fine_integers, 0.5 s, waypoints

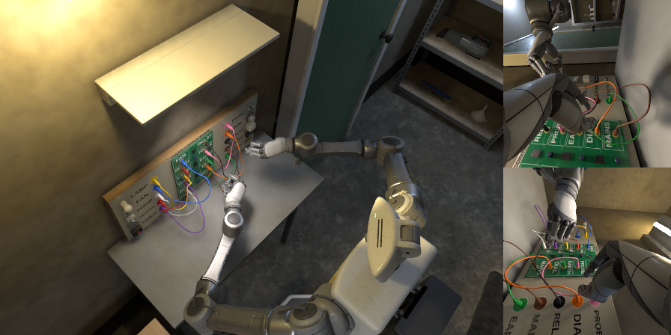R 702 -184 247, 88 18 -44, -1 93 36, 9, tips 16 33 134, 16 68 135, 7 47 80, -11 43 72. L 698 -48 138, 88 -16 -45, -1 93 -36, 9, tips 16 -33 134, 17 -68 135, 7 -47 80, -11 -43 71. Base. Camera 113 529 1492, 35 -43 -83, -72 -69 6
70153,-18370,24650,2194,20382,3883,907,1561,3253,13396,1647,6818,13550,682,4744,7995,-1057,4321,7159,69755,-4812,13816,-2357,20432,-3748,900,1559,-3254,13412,1675,-6850,13516,687,-4699,8026,-1098,-4341,7107,0,0,0

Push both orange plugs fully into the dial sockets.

61594,-20035,26467,3095,20129,5195,1328,1561,3003,13396,1647,7067,13550,676,4736,7970,-1061,4338,7137,61414,-3211,17662,-3212,20054,-5078,1327,1509,-3003,13412,1676,-7150,13516,682,-4703,8040,-1098,-4300,7101,11,4,1
